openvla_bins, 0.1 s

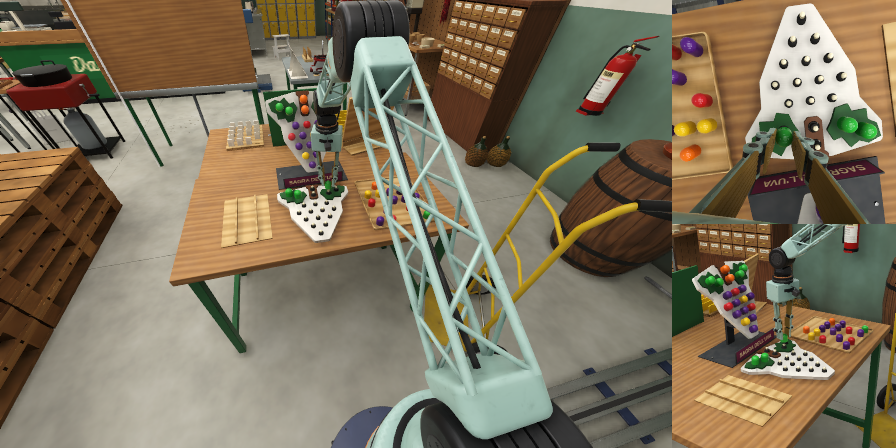R -35 -200 1159, 0 71 70, -100 -6 6, 32. Camera 1591, 0 -71 -70

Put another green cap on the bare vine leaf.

128 132 132 128 128 128 0
